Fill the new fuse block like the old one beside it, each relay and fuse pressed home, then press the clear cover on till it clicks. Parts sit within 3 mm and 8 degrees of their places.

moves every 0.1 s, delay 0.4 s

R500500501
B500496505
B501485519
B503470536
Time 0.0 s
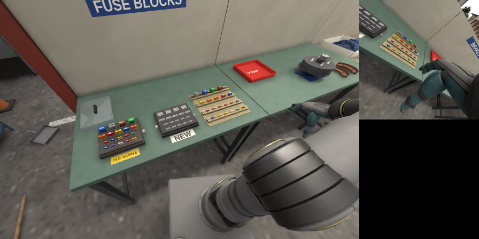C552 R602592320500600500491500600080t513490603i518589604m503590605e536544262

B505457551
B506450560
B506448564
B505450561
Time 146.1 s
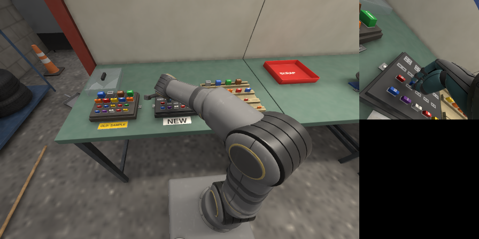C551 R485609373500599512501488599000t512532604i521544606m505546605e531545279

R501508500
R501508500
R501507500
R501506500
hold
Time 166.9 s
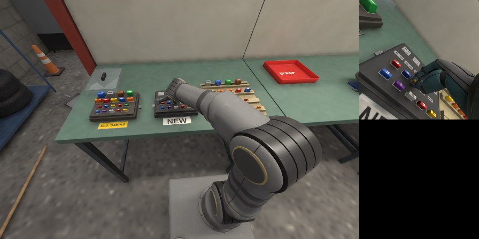C550 R492613373502599512493488599000t512536603i520546606m505547605e532545278

R501493499t500499500i500502500m500501500
R502487500t500498500i500502500m500502500
R508480501t500494500i500504499m500504499
R518476503t500494501m500505499
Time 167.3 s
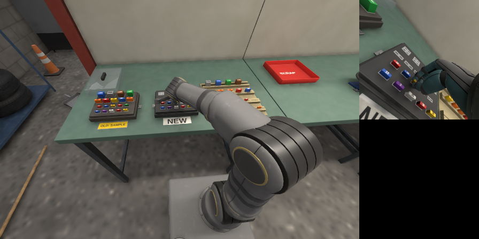C551 R493613373502599511493489599002t512534603i520548606m505549605e532545277

R535479505500500501500i500502499m500502500
R551486507500499501500t501497501m500500501
R561493508
R565497509
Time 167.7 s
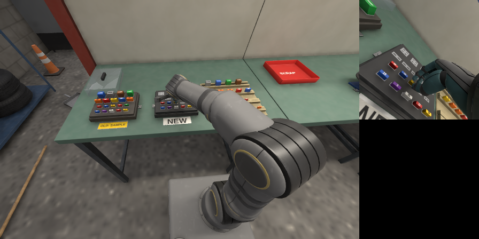C551 R494609373503599511493489599009t512530603i520551606m505552605e533545274

R565499509
R566499509500499500500
R566500509500499501500
R566500509
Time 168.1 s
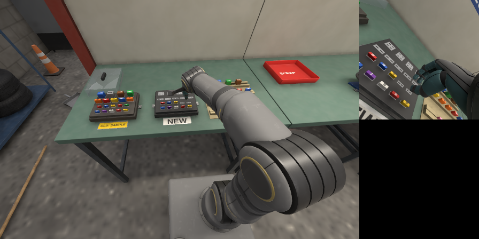C551 R511604375502599511493489599014t513526604i520553605m505553606e535544270

R566500509
R566500509500499500500
R566500509
R566500509500499500500
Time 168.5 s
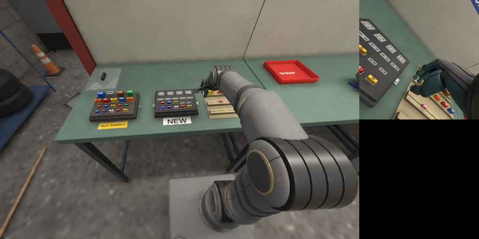C551 R530604378501599511492489599014t513526604i520553605m505553606e536544271

R565501509
R565503509500499500500
R561511508
R556520507
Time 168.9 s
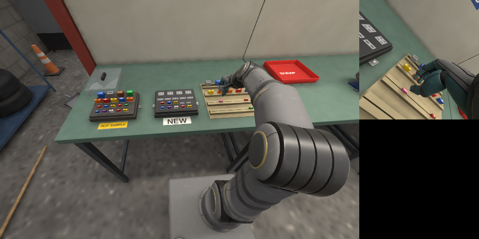C551 R552604381500599510491490599014t513526604i520553605m505553606e538545276

R541528505
R526531503
R512528502500500500500
R505522501
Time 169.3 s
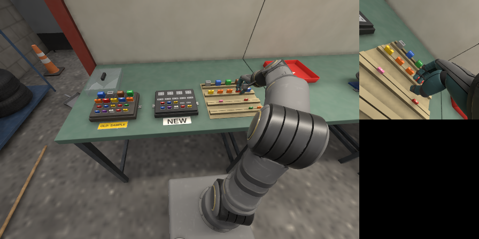C551 R576606385499599510490490599014t513526604i520553605m505553606e543548290

R501513500
R500506500
hold
hold
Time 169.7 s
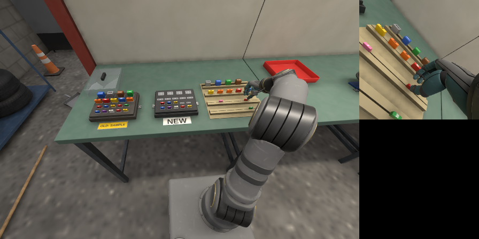C551 R584615386499599510490490599014t513526604i520553605m505553606e546550294

hold
hold
hold
R499500500
hold
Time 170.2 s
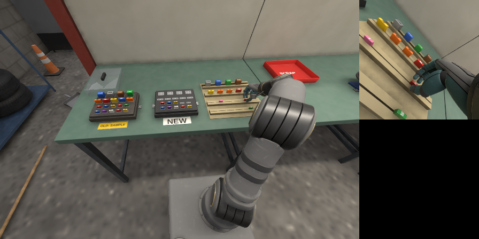C551 R584618386499599510490490599014t513526604i520553605m505553606e547550295

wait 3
Rt500505500i500496500m500494500
hold
Rt500505500i500496500m500494499
Rt500505500i500496500m500494499
Rt500504500i500496500m501495500
R500500501t499500500i500495500m501500500
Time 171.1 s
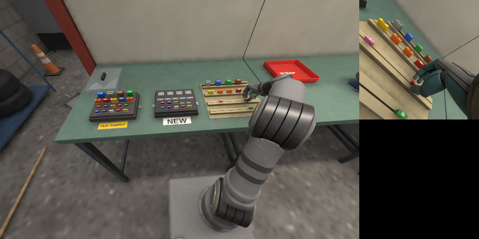C551 R584618386499599510490490599013t513527604i520552605m505552606e546550295

Rt500503499i499500500m500499499
Rt500508497i499498499m499497498
Rt501513495i499497498m499494497
Rt502514495i499495498m499493497
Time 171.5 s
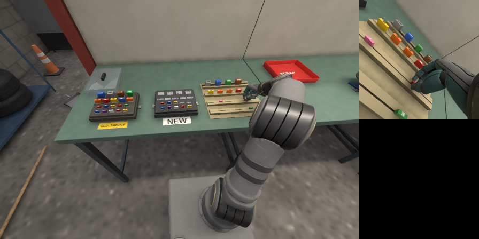C551 R584618386499599510490490599003t513531605i521547605m505546606e546550295

R500497500
R500491500
R498482500t501512496
R494473500
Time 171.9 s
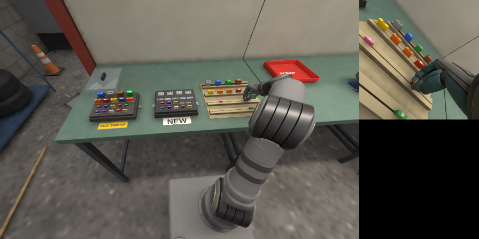C551 R584618386499599510490490599001t513532604i520547605m505546605e546550295

R483468498
R466468496
R450476494
R440485493
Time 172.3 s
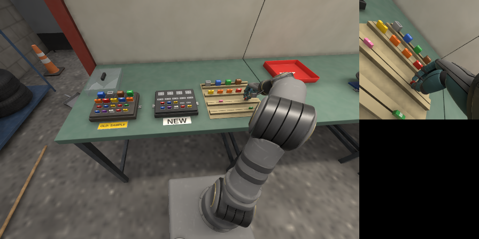C551 R584614386499599510490490599001t513533604i520547605m505546605e546550294

R436493492
R434497492
R434499492
R434500492
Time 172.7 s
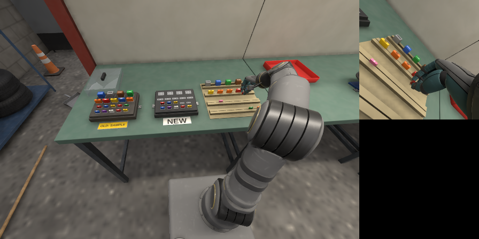C551 R572605384500599510491490599001t513533604i520547605m505546605e541546285

R434500492
R434500493
R434500493
R434499493
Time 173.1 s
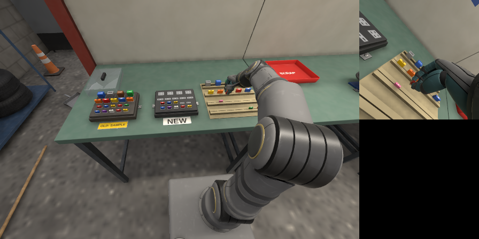C551 R553604382500599510491490599001t513533604i520547605m505546605e539545277

R435500492
R436501492
R443504493
R453508495500500501500
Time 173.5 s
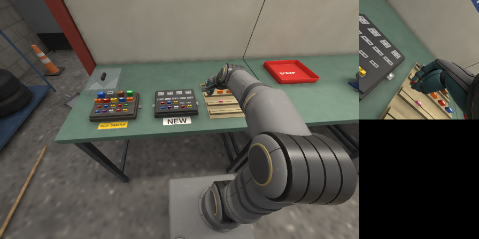C551 R530604379500599510490490599001t513533604i520547605m505546605e537544271

R468512497
R483514498
R493512499
hold
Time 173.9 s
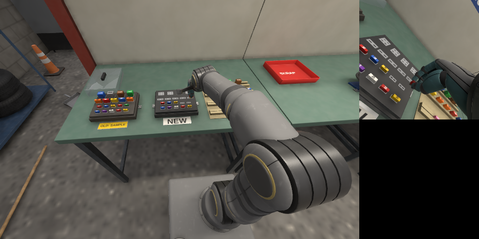C551 R507604375500599510490490599001t513533604i520547605m505546605e534544272

hold
hold
hold
hold
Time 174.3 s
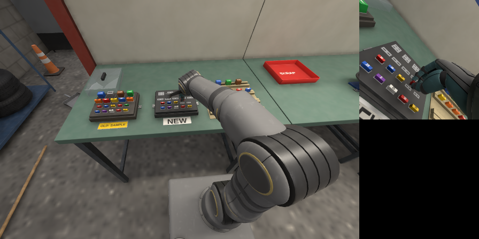C551 R500609374499599510490490599001t513533604i520547605m505546605e534544273

R502500501
hold
R502500501
hold
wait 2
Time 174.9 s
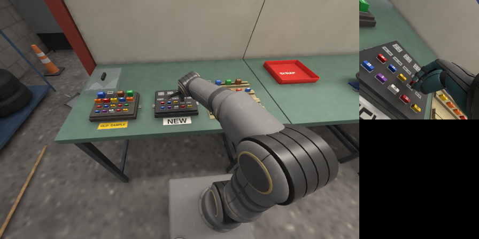C551 R501609374499599510490490599001t513533604i520547605m505546605e534545273

R501501500501496499500t500514495i498493497m500492496
R501503500502493499500t500515494
R501506500i498492497
R500507500i499493497
R500508500
R501507500
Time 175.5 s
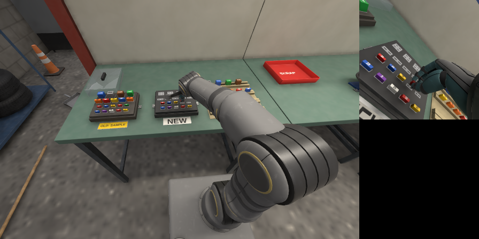C551 R501609374499599511488489599001t513533604i520546605m505545605e534544273

R501506500
hold
hold
R501508500t502519492i498491497m499490495
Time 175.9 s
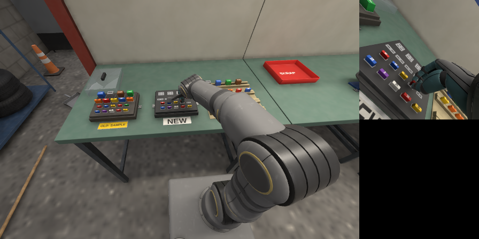C551 R501611374499599512484488598000t512533604i520546605m505545605e534544273

R501512499t504531483i496485493m498484490
R502515499t506538475i495481490m498480487
R502517499t506538474i495481489
R502516499499500500500t506539473i494481490
